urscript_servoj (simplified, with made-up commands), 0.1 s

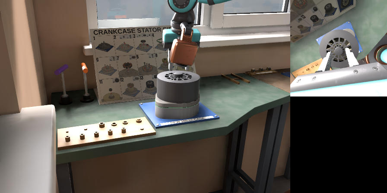R joints 13 -2 106 -11 72 -111, 626 -177 168, 3 -20 -98, -98 -19 0, 44. Base. Camera 611 691 396, 14 -92 -36, -99 -15 -1
servoj([0.2334, -0.0314, 1.8427, -0.1983, 1.2517, -1.9428])
rq_move(153)
set_base([0.000, 0.000, 0.0000])

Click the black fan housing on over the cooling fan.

servoj([0.2139, -0.0541, 1.7949, -0.1961, 1.3248, -1.9376])
set_base([0.000, 0.000, 0.0002])
